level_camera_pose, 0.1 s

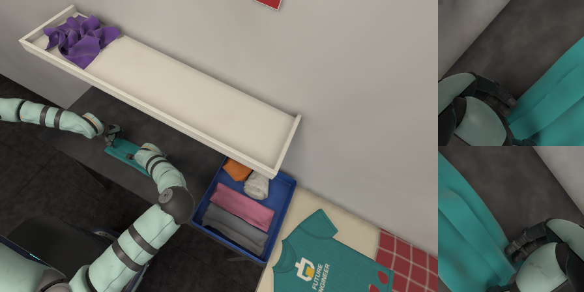R -150 948 367, -13 95 -29, 40 32 86, 43, tips 12 12 104, 18 67 105, 3 67 106. L -340 946 478, -9 97 -22, -39 -24 -89, 43, tips 13 -12 104, 18 -67 105, 3 -67 105. Base. Camera 1776, 10 89 45, 99 -12 0
R463737342487595471540532586043t500500500i500500500m500500500 L415736370491597478461476411043t500500500i500500500m500500500 B500500500

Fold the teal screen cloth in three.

R462737340487595471539532586043t500501500
